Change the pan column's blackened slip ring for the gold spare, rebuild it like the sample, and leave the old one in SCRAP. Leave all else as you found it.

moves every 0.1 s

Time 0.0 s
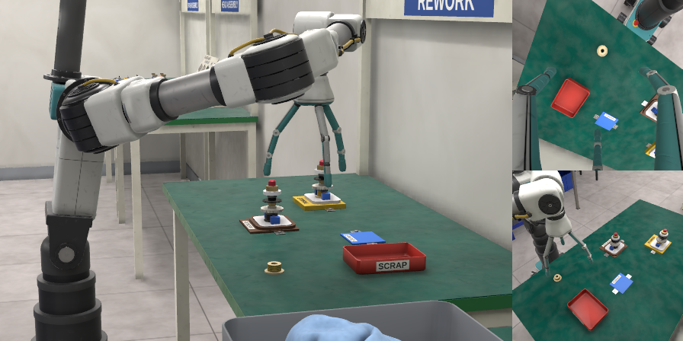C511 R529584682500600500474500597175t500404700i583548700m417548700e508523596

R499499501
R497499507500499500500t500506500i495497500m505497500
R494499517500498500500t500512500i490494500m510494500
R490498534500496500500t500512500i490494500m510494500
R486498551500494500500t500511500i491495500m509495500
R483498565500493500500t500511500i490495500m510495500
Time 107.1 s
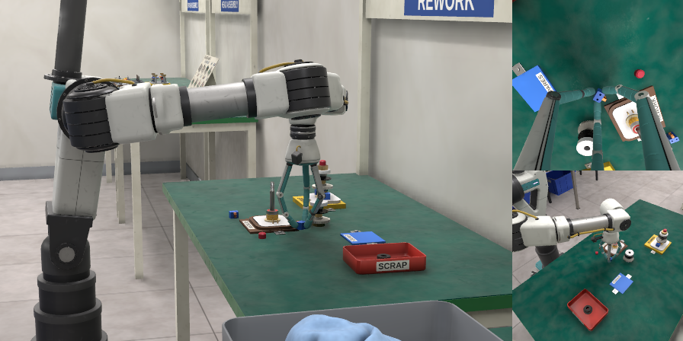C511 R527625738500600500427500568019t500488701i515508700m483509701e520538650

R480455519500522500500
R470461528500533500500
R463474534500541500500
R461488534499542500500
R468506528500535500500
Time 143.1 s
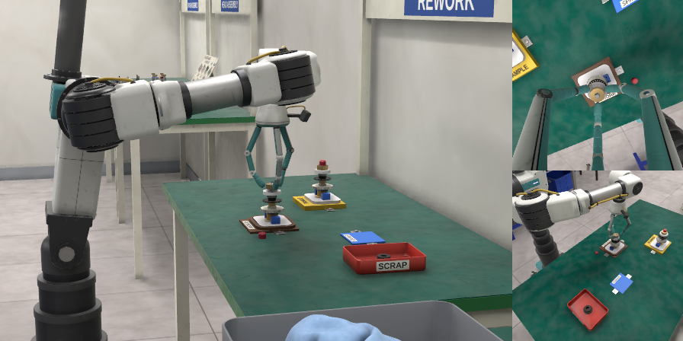C511 R509606761500600500439500421035t500476699i521512699m480513699e514533672

R499499500500415500500
R499499500500415500500
R499499500500415500500
R499499501500415500500
R499499501500415500500
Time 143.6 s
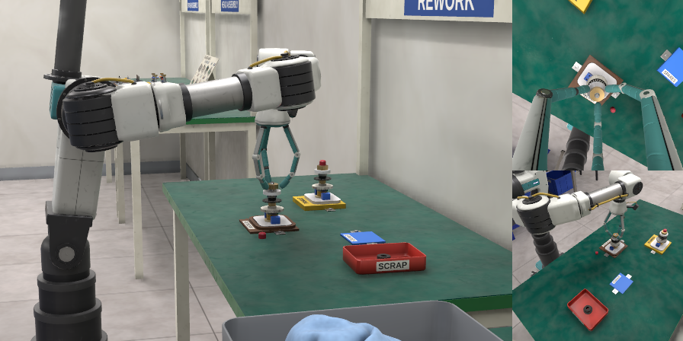C511 R509606761500600500544500410035t500476699i521512699m480513699e514536672

R499499501500416500500
R498500501500416500500
R498499501500415500500
R498499500500415500500
R499499500500415500500
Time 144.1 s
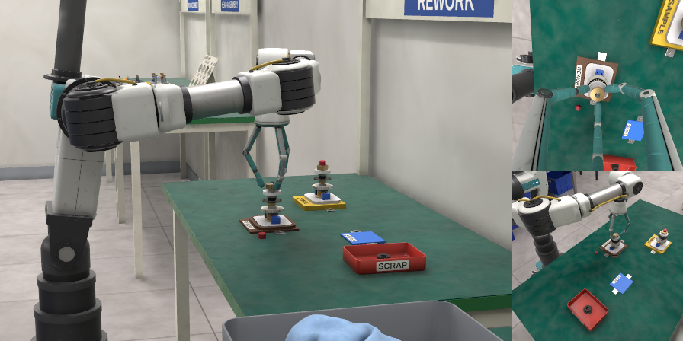C511 R509606761500600500600500500035t500476699i521512699m480513699e515538672

R499499500500415500500
R499499500500415500500
R499499501500415500500
R499499501500419500500
R499499501500440500500
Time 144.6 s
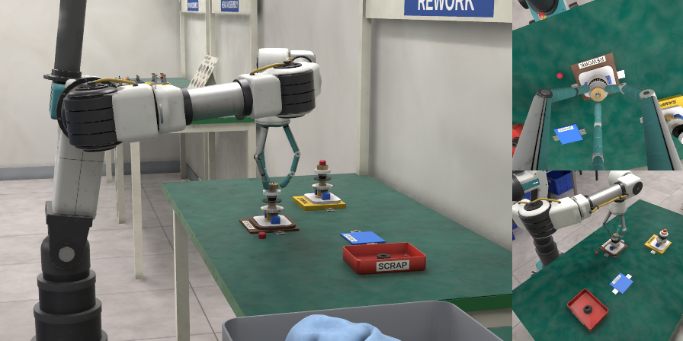C511 R509606761500600500546500589035t500476699i521512699m480513699e515540672

R499500501499464500500
hold
hold
hold
hold
R498498500t500503500i498499500m502498500
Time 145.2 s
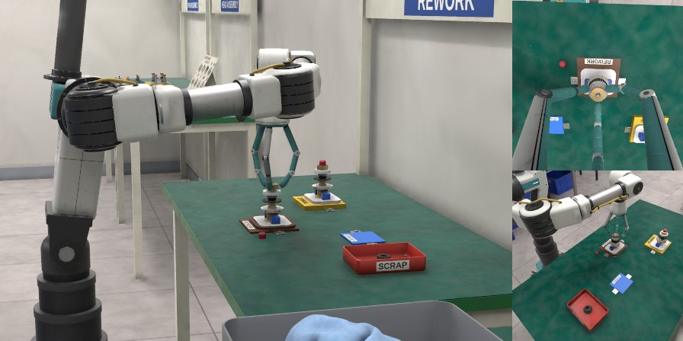C511 R509606761500600500526501597035t500476699i521512699m480513699e515540673

R498498501501500500500t500505500i496498500m504497500
hold
Rt500505500i496498500m504498500
Rt500505500i496498500m501500500
R499499501500504500500t500502499i498499499m503498499
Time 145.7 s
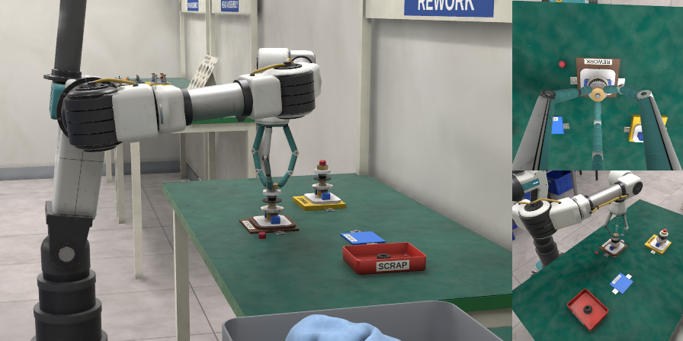C511 R509606761500600500526500597026t500481700i517510700m483510700e515540672

R499499501500525500500t500505498i493496497m508495497
R499499501500549500500t500508497i490494496m512493496
R498499501500569500500m510494497
R498499500500579500500i489496497e500494499
R498499501500583500500
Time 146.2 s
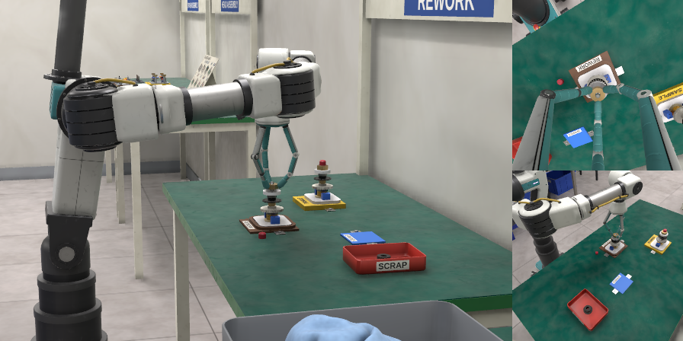C511 R509606761500600500575500566024t500482699i517509699m484510699e515539672

R499499501500585500500m509493497
R499499501500585500500
R499499501500585500500
R499499500500585500500
R499499500500585500500
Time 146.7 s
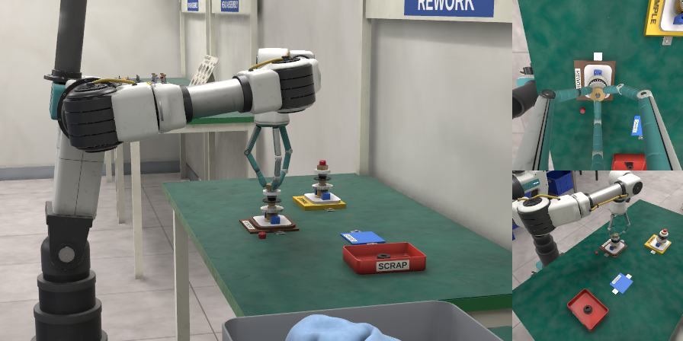C511 R509606761500600500593500462024t500482699i517509699m484510699e515537672

R499499500500585500500
R499499500500585500500
R499500500500585500500
R499500500500585500500
R499500501500585500500
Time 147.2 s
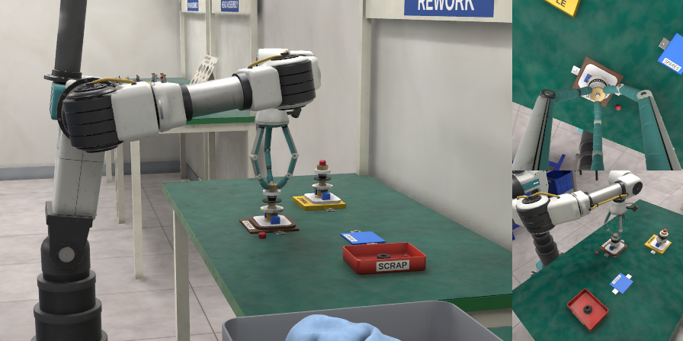C511 R509606761500600500507500400024t500481699i517509699m484509699e514535672

R499499501500585500500
R499499501500585500500
R499500500500585500500
R499500500500585500500
R499500500500585500500e498490500
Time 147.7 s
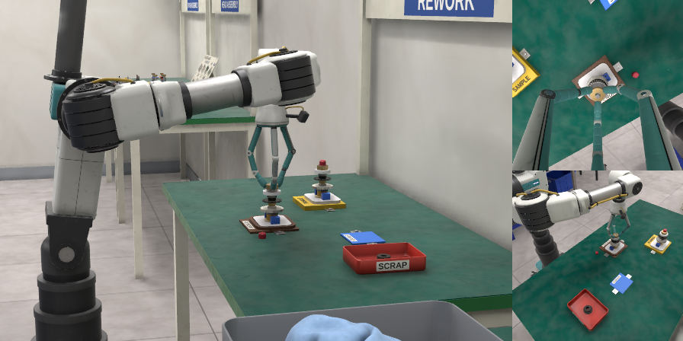C511 R509606761500600500414500450024t500482699i516509699m484509699e514533672

R499500500500586500500
R499500501500586500500
R499500501500585500500
R499500501500585500500
R499500501500585500500
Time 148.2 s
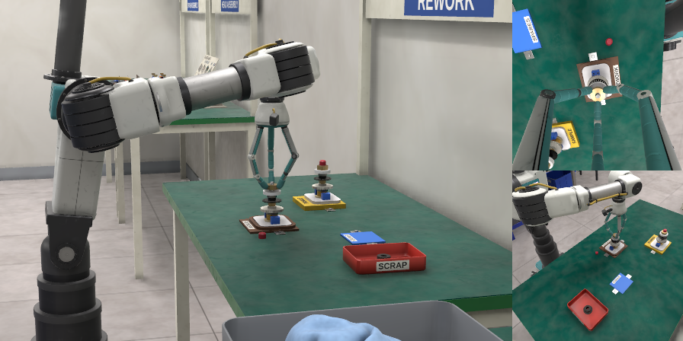C511 R509606761500600500417500555024t500482699i517509699m484510699e513529672

R498500500500581500500
R499499501500560500500
R499500501500536500500
hold
hold
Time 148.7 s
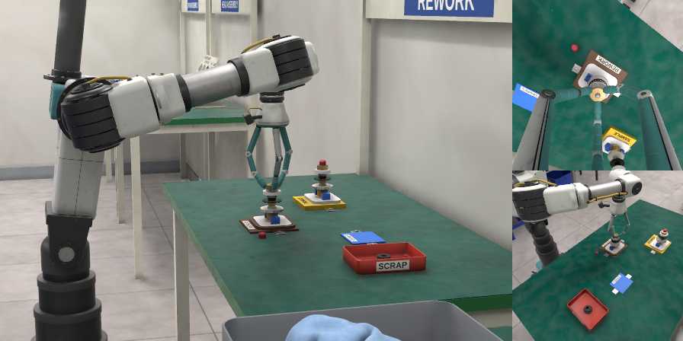C511 R509606761500600500476500597024t500482699i517509699m484509699e512527672

hold
hold
R499499501t500505499i492497498m507495498
R499499501500496500500t500502499i497499499m502498499
R498499501500475500500t500499500i501500500m499500500
R498499500500451500500t500499500i501501500m499501500
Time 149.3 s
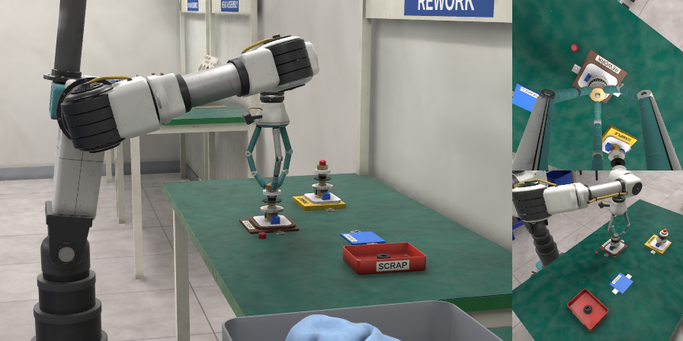C511 R509606761500600500472500596026t500480699i517510699m483509699e512527672

R499499500500431500500t500498500i502501500m499502500
R499499500500421500500t500498500i502501500m498502500
R499499501500418500500t500498500i502501500
R499499501500416499500t500498500m497501500
R499500501500416499500t500498500i501501500
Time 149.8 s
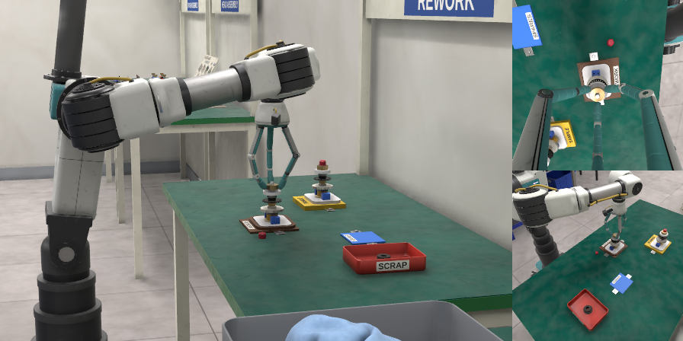C511 R509606761500600500409500542032t500478699i520511699m481512699e513531672

R499499501500415499500i501501500
R498499500500415500500
R499499500500415500500
R499499500500415500500
R499499500500415499500
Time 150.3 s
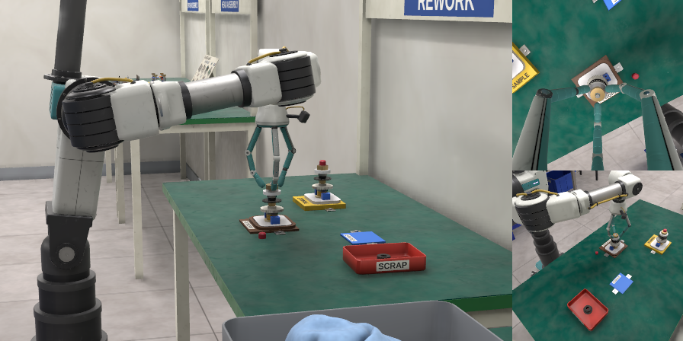C511 R509606761500600500422500437035t500476699i521512699m479512700e514534672

R499499501500415499500
R498499501500415499500
R498500501500415500500
R499499501500415500500
R499499501500415500500
